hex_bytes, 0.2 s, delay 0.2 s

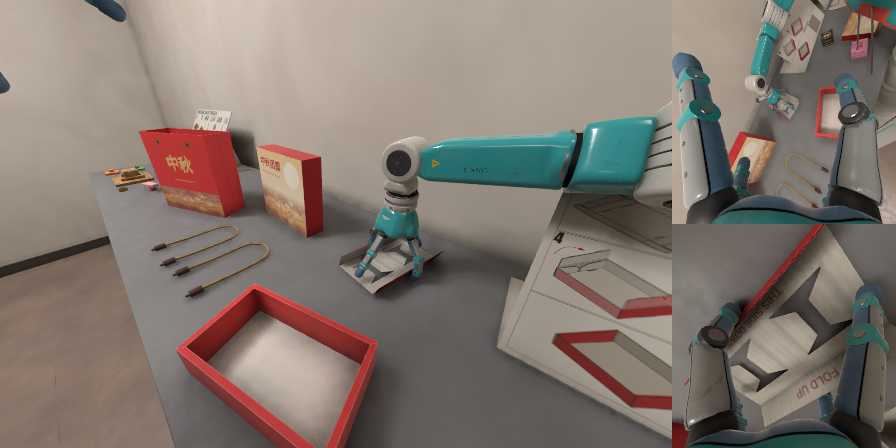R 120 304 384, 0 100 0, 57 0 -82, 113, tips 0 -66 125, 89 0 115, 0 61 123, -92 0 112. L -211 -85 226, 83 55 9, 17 -10 -98, 126, tips 0 73 123, 95 0 110, 0 -73 123, -96 0 109. Base. Head -8 29. Camera 318, 0 49 87, 100 0 0

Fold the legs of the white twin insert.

8048008107AF80B81B0008007EF7EF83E8007D580084B7E77E68007E6800800800800800800000800800800800800800800800800800800800800800800800800
